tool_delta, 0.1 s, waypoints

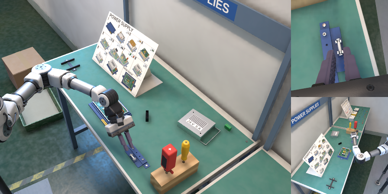R -69 1036 764, 36 79 -50, -82 0 -58, 15. Base. Camera 1094, 0 70 72, 100 0 0

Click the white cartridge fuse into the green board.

R500500502500500500500 B500500500
